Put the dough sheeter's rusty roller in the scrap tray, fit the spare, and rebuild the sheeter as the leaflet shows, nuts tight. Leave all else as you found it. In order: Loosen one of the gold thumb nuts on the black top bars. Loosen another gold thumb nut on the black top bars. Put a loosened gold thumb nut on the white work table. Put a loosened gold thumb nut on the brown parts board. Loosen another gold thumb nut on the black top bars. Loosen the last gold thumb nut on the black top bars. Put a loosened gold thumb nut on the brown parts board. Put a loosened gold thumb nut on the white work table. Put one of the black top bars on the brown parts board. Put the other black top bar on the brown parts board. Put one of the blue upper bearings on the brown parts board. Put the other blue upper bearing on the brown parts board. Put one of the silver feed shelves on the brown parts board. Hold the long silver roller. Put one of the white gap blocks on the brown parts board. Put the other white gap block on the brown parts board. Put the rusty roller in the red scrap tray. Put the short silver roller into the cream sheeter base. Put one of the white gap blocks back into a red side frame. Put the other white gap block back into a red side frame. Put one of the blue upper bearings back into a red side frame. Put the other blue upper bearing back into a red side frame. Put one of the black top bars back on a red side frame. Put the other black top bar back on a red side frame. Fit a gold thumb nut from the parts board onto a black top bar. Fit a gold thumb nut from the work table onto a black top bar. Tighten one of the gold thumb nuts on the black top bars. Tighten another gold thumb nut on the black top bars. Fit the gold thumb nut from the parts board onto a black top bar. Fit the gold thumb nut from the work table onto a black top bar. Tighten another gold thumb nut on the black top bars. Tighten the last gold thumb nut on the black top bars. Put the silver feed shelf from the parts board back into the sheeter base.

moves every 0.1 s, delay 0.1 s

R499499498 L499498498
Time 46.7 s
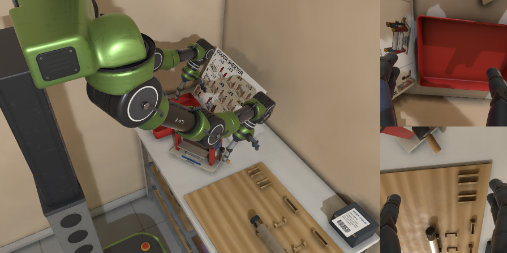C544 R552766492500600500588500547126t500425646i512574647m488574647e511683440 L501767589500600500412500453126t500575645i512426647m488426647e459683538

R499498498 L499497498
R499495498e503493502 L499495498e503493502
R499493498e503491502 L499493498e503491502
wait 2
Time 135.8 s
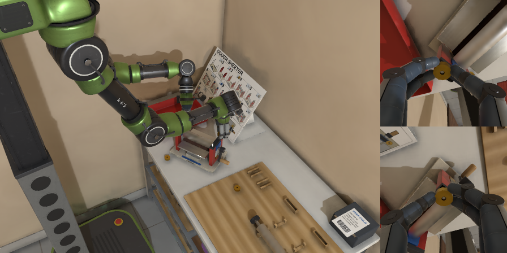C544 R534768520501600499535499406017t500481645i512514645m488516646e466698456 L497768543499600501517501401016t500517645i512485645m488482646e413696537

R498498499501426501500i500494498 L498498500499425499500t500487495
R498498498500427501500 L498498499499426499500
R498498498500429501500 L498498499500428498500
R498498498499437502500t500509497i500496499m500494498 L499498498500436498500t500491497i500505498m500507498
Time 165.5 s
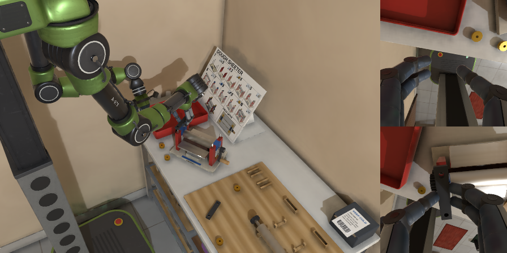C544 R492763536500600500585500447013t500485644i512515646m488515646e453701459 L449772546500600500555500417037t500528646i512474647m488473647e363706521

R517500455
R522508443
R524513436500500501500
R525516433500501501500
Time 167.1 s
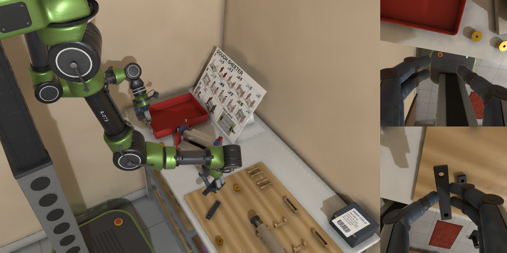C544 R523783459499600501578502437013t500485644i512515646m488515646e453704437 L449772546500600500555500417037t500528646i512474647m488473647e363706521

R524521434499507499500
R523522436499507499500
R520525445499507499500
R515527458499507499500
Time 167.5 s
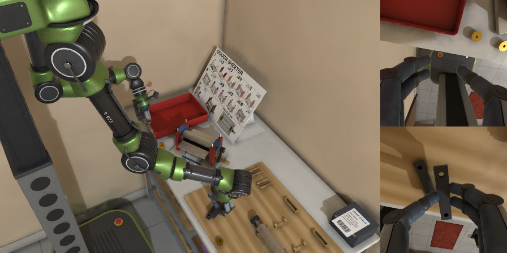C544 R530790438499600501573501431013t500485644i512515646m488515646e462702432 L449772546500600500555500417037t500528646i512474647m488473647e363706521

R509526474
R504521487
R501513495
hold
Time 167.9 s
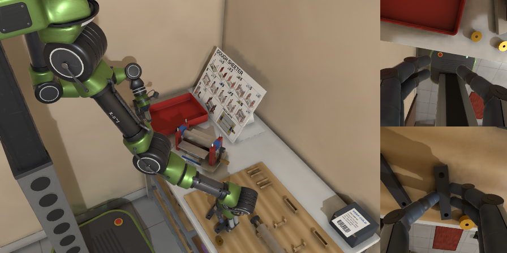C544 R534799429500600501569501428013t500485644i512515646m488515646e473698428 L449772546500600500555501417037t500528646i512474647m488473647e363706521

R498501500499500500500
hold
hold
hold
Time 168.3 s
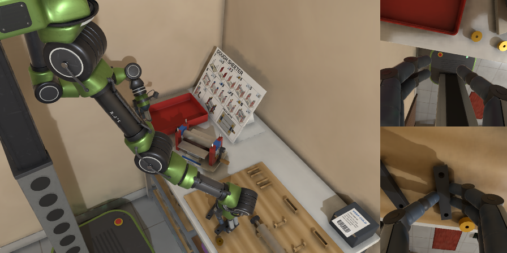C544 R534799429500600500569500428013t500485644i512515646m488515646e474697427 L449772546500600500555500417037t500528646i512474647m488473647e363706521

Rt500506498i500494498m500495498
R499499500500499500500t500501500i500500501m500499500
Rt500499500i500502500m500501500
R499498500t500498500i500503500m500503500
R499490500t500497500i500504500m500504500
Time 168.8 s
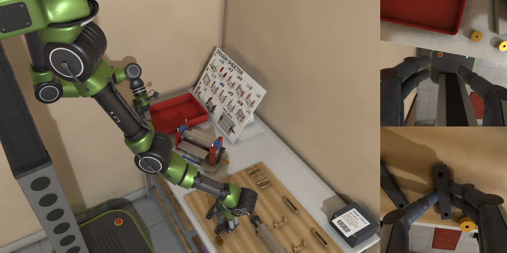C544 R534799429500600500569500428015t500483645i512515646m488516646e474697428 L449772546500600500555500417037t500528646i512474647m488473647e363706521

R499479502501499499500t500501500i500499500m500499500
R498468509504496496500t500495500i500505500m500504500
R495461520507492493500
R492460536509488491500t500494500i500506500m500505500
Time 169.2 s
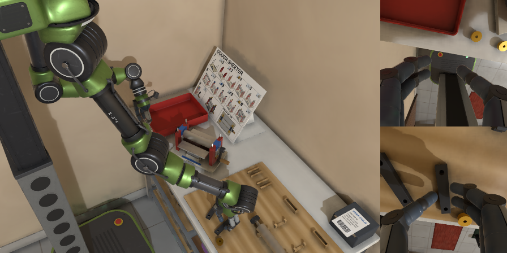C544 R534794430501600501570500429019t500482645i512518646m488518646e470699428 L449772546500600500555501417037t500528646i512474647m488473647e363706521

R490463550509486490500t500496500m500504500
R489468561509486490500
R489471565509486490500t500498500i500502500m500502500
R489472567509487490500
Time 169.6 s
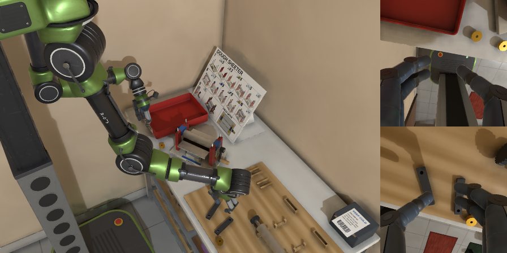C544 R532783443510599511579499439031t500476645i512523646m488524646e457703432 L449772546500600500555501417037t500528646i512474647m488473647e363706521

R490473567509487491500t500498500m500501500
R490473567509487491500
R490474567509487491500i500501500m500501500
R492474567510487490500
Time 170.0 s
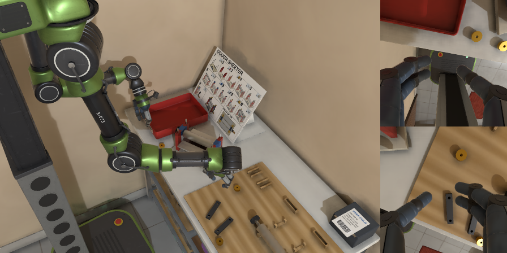C544 R529774465518596522587495451034t500474645i512525646m488525646e449705436 L449772546500600500555501417037t500528646i512474647m488473647e363706521

R492475567510488490500i500501500m500501500
R494476567511488489500
R495478567511488489500t500499500i500501500m500501500
R497485564513489488500m500501500
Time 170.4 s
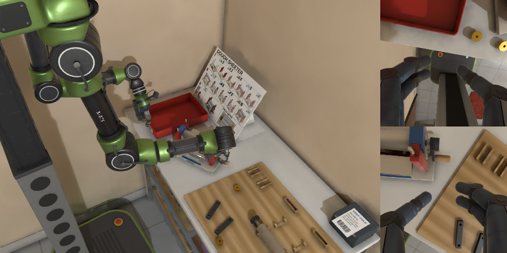C544 R527766487525591534592489463035t500473645i512526647m488526646e447705438 L449772546500600500555501417037t500528646i512474647m488473647e363706521

R498494557514490487500
R499508541513492489500
R499517524510495491500
R499517510506497494500
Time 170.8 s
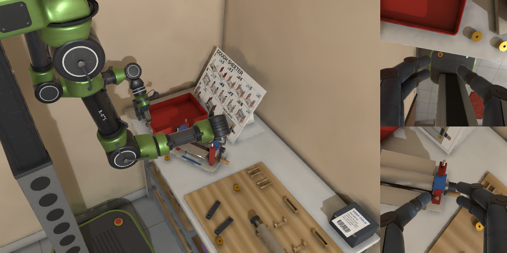C544 R526763506531581549594481471037t500472645i512526647m488526646e446705440 L449772546500600500555500417037t500528646i512474647m488473647e363706521

hold
R499504500
hold
hold
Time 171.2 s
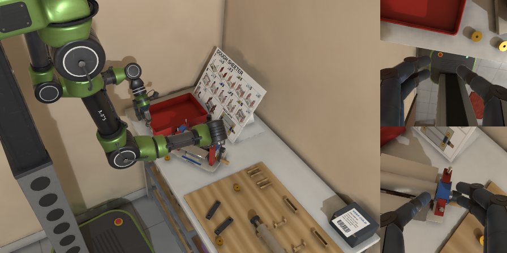C544 R526767509534577554594478473037t500472645i512526647m488526646e446705440 L449772546500600500555500417037t500528646i512474647m488473647e363706521

hold
R500506500
R499513500501500500500
R499518499
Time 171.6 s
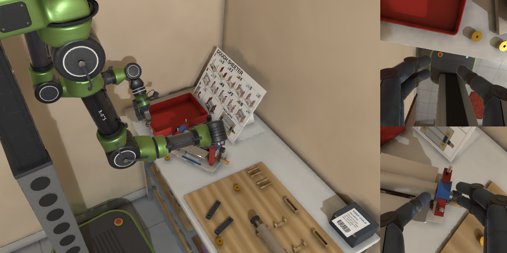C544 R526768509534577554594478473037t500472645i512526647m488526646e446705440 L449772546500600500555500417037t500528646i512474647m488473647e363706521

R499518499
R499513499
hold
hold
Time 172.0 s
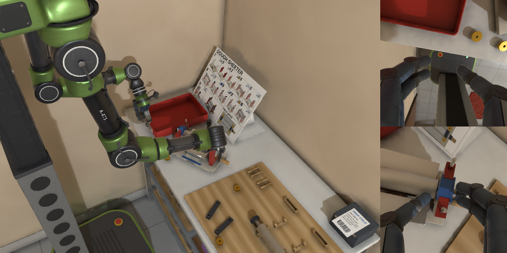C544 R526774509534576555594478473037t500472645i512526647m488526646e447705440 L449772546500600500555500417037t500528646i512474647m488473647e363706521

hold
Rt500503500i500496500m500496500
Rt500511500i500488500m500488500
Rt500511500
Rt500502500i500498500m500498500
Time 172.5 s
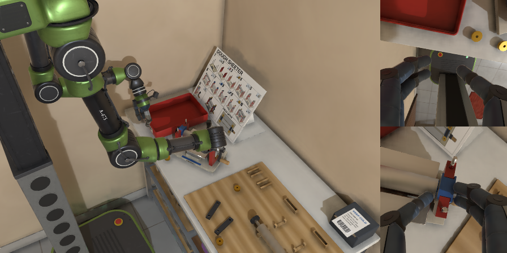C544 R526774509534576555594478473025t500478645i512520647m488520647e447705440 L449772546500600500555500417037t500528646i512474647m488473647e363706521

Rt500507498i500494498m500495498
Rt500512495i500490496m500491496
R499498500t500515494i500487496m500488496
R499492500t500513495
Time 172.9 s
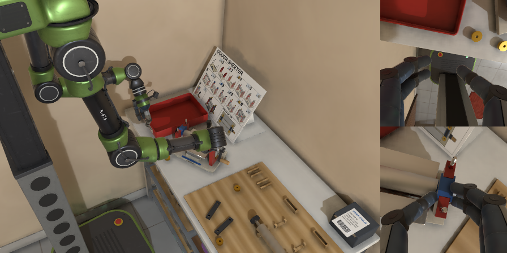C544 R526774509534576555594478473017t500483644i512518647m488517646e447705440 L449772546500600500555500417037t500528646i512474647m488473647e363706521

R499484500
R499473500500500500500i500487495
R499465499
R501458496500502502500t500512496i500497499m500485495
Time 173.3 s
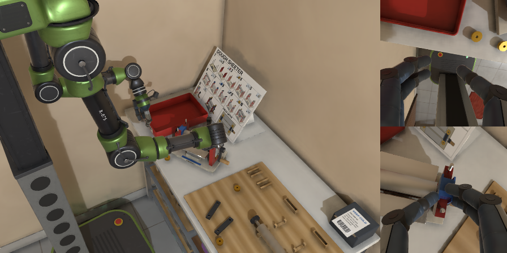C544 R526769509534577555594478472011t500485644i512508643m488518647e446705440 L449772546500600500555500417037t500528646i512474647m488473647e363706521

R505458492501503504500t500510497i500498500m500485495
R509475479501503504500m500483494
R511499466
R510522454
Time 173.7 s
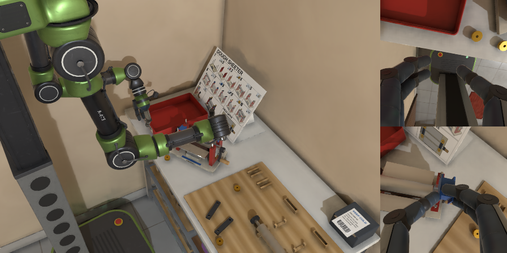C544 R528758506533577554594482470009t500486644i512506643m488519647e446705439 L449772546500600500555500417037t500528646i512474647m488473647e363706521

R508535449m500484495
R507542446500499500500t500509497m500486495
R506544445499499499500t500508497i500501500
R505543444499498499500t500507498i500501501m500487496
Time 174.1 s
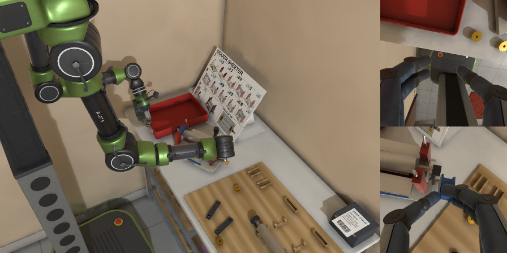C544 R532769490532577555594482470009t500486644i512505643m488519647e447705437 L449772546500600500555500417037t500528646i512474647m488473647e363706521

R505543444499498498500t500506498i500502501m500488496
R505541443499498498500m500486495
R505540444499499498500t500505498m500488496
R505537451499499498500
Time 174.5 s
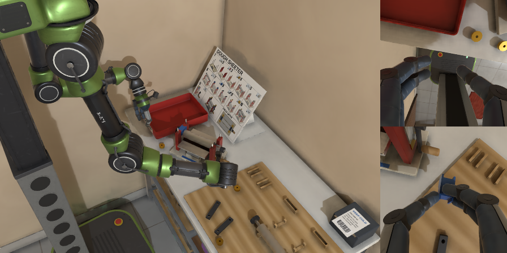C544 R534783472532577556594480472010t500485645i512507644m488519647e451705435 L449772546500600500555500417037t500528646i512474647m488473647e363706521

R504534462499499498500i500502501m500487496
R502527476
R500520488
R499512496
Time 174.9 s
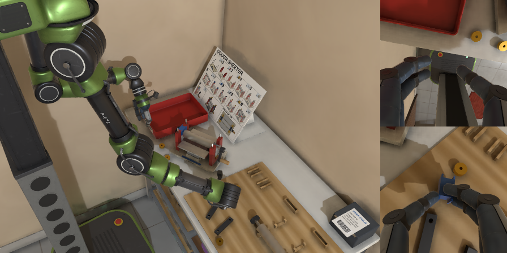C544 R535794460533576556594479473012t500484645i512508644m488518647e459703432 L449772546500600500555500417037t500528646i512474647m488473647e363706521

hold
hold
Rt500508497i500499500m500488495
R499500500
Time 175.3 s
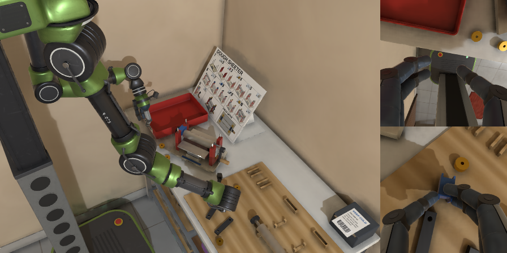C544 R535796459533576556594478473012t500484645i512508644m488517647e461702431 L449772546500600500555500417037t500528646i512474647m488473647e363706521

Rm500487495
Rt500504499m500494498
Rt500501500i500500501m500500501
R499500500499499500500t500499500i500502500m500502500
Rt500497500i500504500m500503500
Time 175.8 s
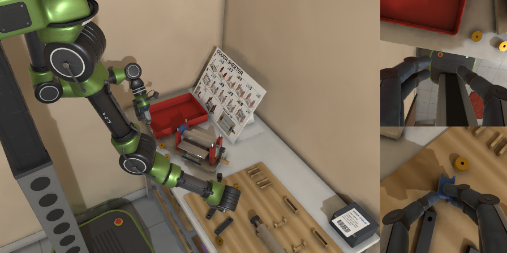C544 R535796459533576555594478473013t500483645i512508644m488518647e461702431 L449772546500600500555500417037t500528646i512474647m488473647e363706521

R500495500t500496499i500505500m500504499
R500485500t500492500i500513502m500507500
R496476506t500493500i500514502
R488471516501499501500m500504500
